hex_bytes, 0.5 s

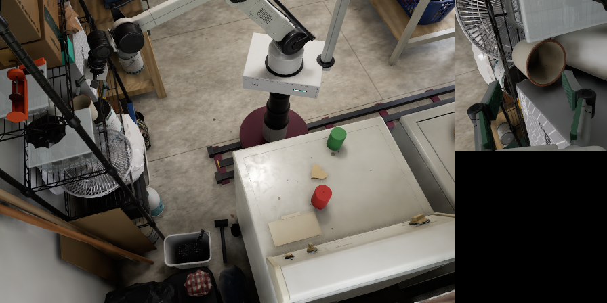R -588 1118 875, -45 88 -13, -85 -47 -25, 84. Base. Camera 2375, -4 88 47, 100 4 0

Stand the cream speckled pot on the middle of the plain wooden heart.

80E764A9F9437EC81E968800800800
